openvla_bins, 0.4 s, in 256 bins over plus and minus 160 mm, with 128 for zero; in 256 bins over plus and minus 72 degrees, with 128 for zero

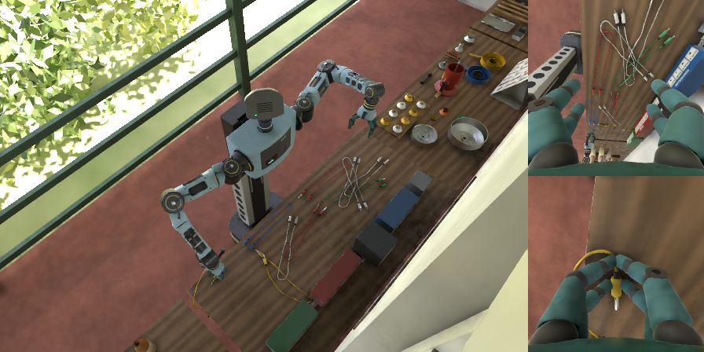R -223 468 1817, 7 49 87, 87 39 -29, 0, tips 19 -4 131, 19 5 132, -19 12 131, -19 -12 131. L 478 -230 1840, -10 69 71, 82 46 -33, 88, tips 19 52 131, 19 -52 131, -19 -52 131, -19 52 131. Base. Camera 2594, -5 -53 -85

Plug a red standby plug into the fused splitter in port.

118 117 96 114 115 118 0 128 128 128 128 128 128 128 128 128 128 128 128 128 128 128 128 128 128 202 128 128 128 128 128 128 128 128 128 128 128 128 128 128 128
